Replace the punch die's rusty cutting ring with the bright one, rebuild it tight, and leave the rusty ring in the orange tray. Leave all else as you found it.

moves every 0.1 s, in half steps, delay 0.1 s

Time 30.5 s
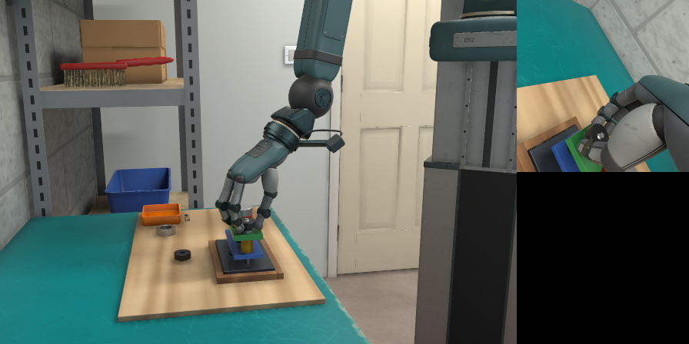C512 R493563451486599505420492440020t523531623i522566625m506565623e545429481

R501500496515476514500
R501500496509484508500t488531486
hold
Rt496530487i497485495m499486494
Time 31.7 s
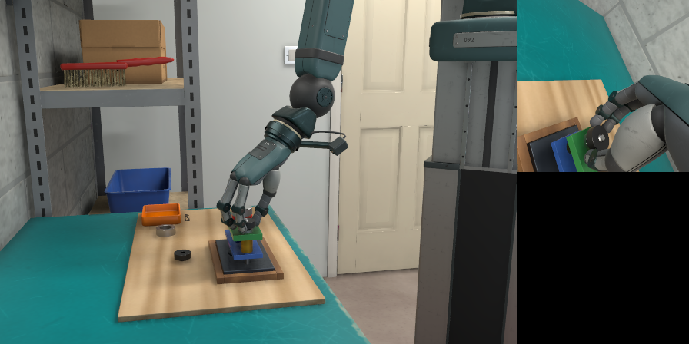C512 R493563450486599508422494437028t510526623i525566624m507571624e545428480

R475498504483528489500t501502499m500496500
R466500551494522497500t503507499
R495500558497512500500t501510498
R535500536t499509498
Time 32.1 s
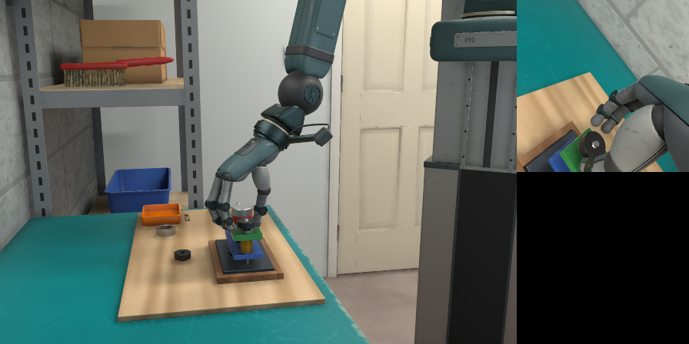C512 R490563451496600498411495455034t511519624i525567624m507569625e544429483

R552500486500492500500t502500500i500502500m500501500
R545502443501484501500t502497501i499499500
R509502440501488499500i499492499
R472502463
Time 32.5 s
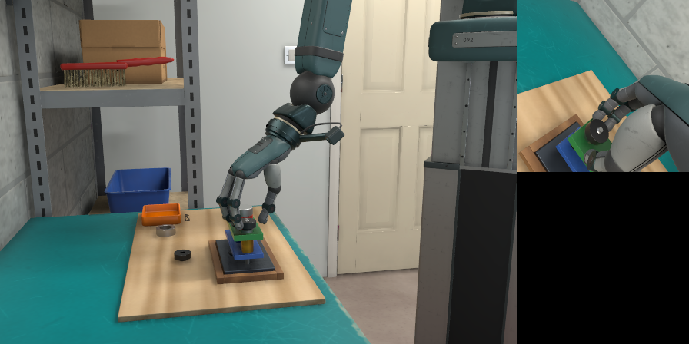C512 R497563448495600497413494451034t512524623i524571625m506575626e546428479

R452500513500508500500i500499500m500497500
R459500558500514500500t502499500i500501500m500499500
R496498560499510501500t497504500
R536500534t497507500m500501500
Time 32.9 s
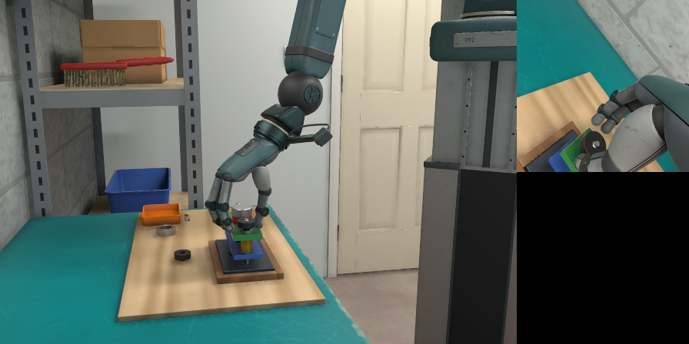C512 R489563453496600498410495456035t515520624i524570625m507570625e543428484

R550500484500492500500t500502500
R542500444501484499500i500498500
R508502439501488499500i500492499
R473502461i500495500m500493499
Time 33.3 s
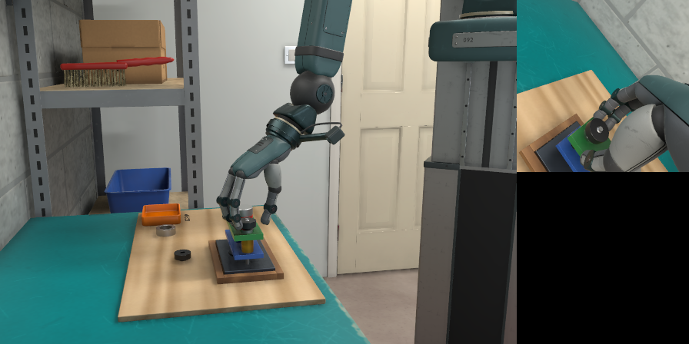C512 R496562450495600497412495452037t514523624i524574625m506577626e545427481

R452500513500506500500i500499500
R458500559500514500500m500499500
R496498560499512501500
R535498533499502501500t495507499m500501500
